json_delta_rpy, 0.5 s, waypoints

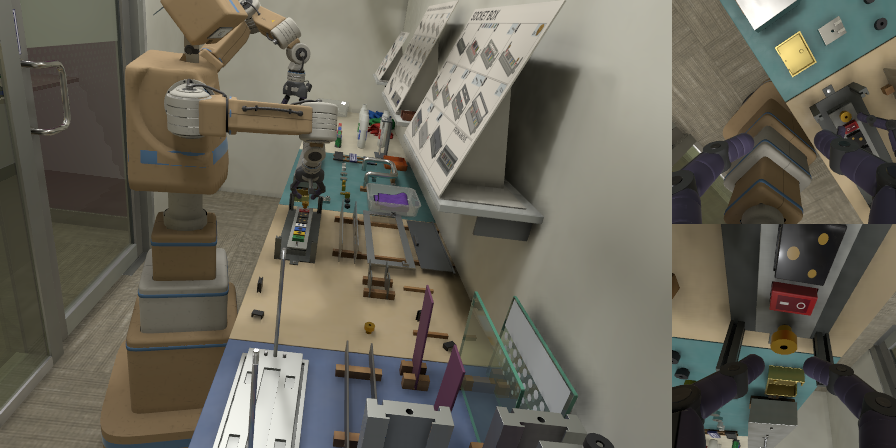R 387 86 79, 8 52 -85, -99 13 -1, 29, tips 0 -23 145, 0 23 146. L 346 237 282, 0 0 -100, 71 -70 0, 45, tips 0 31 146, 0 -31 146. Base. Camera 76 -1330 627, 26 88 -40, 96 -24 12

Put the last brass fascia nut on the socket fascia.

{"right": {"position": {"x": 10.5, "y": -183.2, "z": 32.1}, "rotation": {"roll": -7.6, "pitch": 1.9, "yaw": -1.7}, "grip": 0.28, "thumb": {"thumb_x": 0.0, "thumb_y": -3.0, "thumb_z": 0.0}, "index": {"index_x": 0.0, "index_y": 3.0, "index_z": 0.0}}, "left": {"position": {"x": -0.2, "y": -1.0, "z": 0.3}, "thumb": {"thumb_x": 0.0, "thumb_y": 0.2, "thumb_z": 0.0}, "index": {"index_x": 0.0, "index_y": -0.5, "index_z": 0.1}}}
